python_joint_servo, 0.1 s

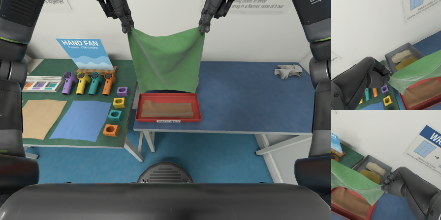R joints 96 35 -54 100 -109 100 -120, 503 -123 1203, -1 21 -98, 100 1 0, 0, tips 18 48 124, 24 55 127, 5 39 119, -10 42 56, -22 42 51. L joints 95 34 -52 101 69 -102 62, 501 118 1203, 1 -21 -98, -100 -1 0, 0, tips 17 -49 122, 26 -53 126, 5 -36 118, -10 -43 56, -22 -42 51. Torso joints 296. Base. Head 0 55. Camera 83 0 1373, 54 0 -84, 0 -100 0
right.servo_j([1.684, 0.612, -0.947, 1.742, -1.896, 1.743, -2.088])
right.gripper.move(0.000)
right.move_thumb(0.018, 0.048, 0.124)
right.move_index(0.024, 0.055, 0.127)
right.move_middle(0.005, 0.039, 0.119)
right.move_ring(-0.010, 0.042, 0.056)
right.move_little(-0.022, 0.042, 0.051)
left.servo_j([1.659, 0.586, -0.911, 1.761, 1.203, -1.784, 1.082])
left.gripper.move(0.000)
left.move_thumb(0.017, -0.049, 0.122)
left.move_index(0.026, -0.053, 0.126)
left.move_middle(0.005, -0.036, 0.118)
left.move_ring(-0.010, -0.043, 0.056)
left.move_little(-0.022, -0.042, 0.051)
torso.move(0.296)
base.move(0.000, 0.000, 0.000)
head.move(0.001, 0.960)

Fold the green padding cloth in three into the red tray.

right.servo_j([1.684, 0.613, -0.947, 1.745, -1.896, 1.744, -2.086])
right.move_thumb(0.020, 0.086, 0.101)
right.move_index(0.018, 0.031, 0.116)
right.move_middle(0.005, 0.033, 0.114)
right.move_ring(-0.011, 0.042, 0.056)
right.move_little(-0.021, 0.041, 0.051)
left.servo_j([1.659, 0.586, -0.910, 1.764, 1.203, -1.786, 1.085])
left.move_thumb(0.021, -0.080, 0.103)
left.move_index(0.017, -0.030, 0.116)
left.move_middle(0.004, -0.031, 0.115)
left.move_little(-0.021, -0.042, 0.051)
head.move(0.001, 0.957)
